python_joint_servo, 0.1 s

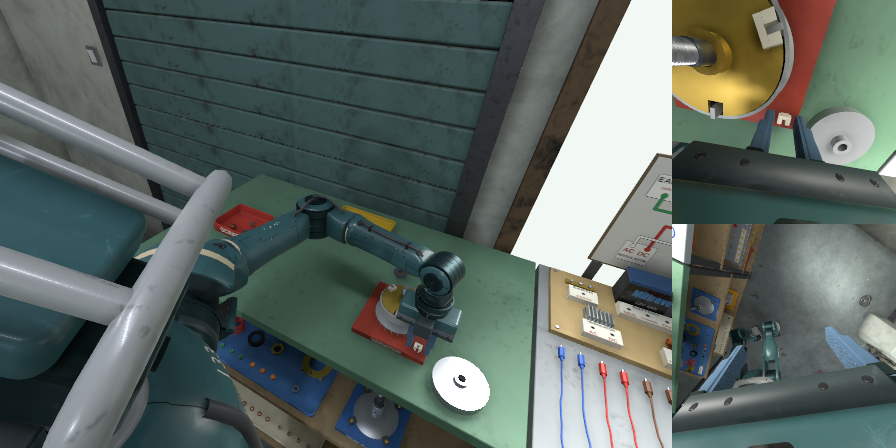R joints -15 133 38 94 -46 101 -151, 384 -317 322, 0 0 -100, 0 -100 0, 110. L joints 83 46 -82 100 86 -94 104, 473 207 39, 0 0 -100, 77 -63 0, 27. Torso joints 334. Base. Camera 202 -155 633, 17 80 -58, 98 -18 4
right.servo_j([-0.257, 2.327, 0.668, 1.642, -0.808, 1.761, -2.635])
right.gripper.move(0.110)
left.servo_j([1.454, 0.796, -1.423, 1.740, 1.503, -1.646, 1.822])
left.gripper.move(0.027)
torso.move(0.334)
base.move(0.000, 0.000, 0.000)

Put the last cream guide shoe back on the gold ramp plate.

right.servo_j([-0.256, 2.329, 0.669, 1.638, -0.807, 1.763, -2.636])
left.servo_j([1.483, 0.798, -1.460, 1.741, 1.519, -1.626, 1.824])
torso.move(0.333)
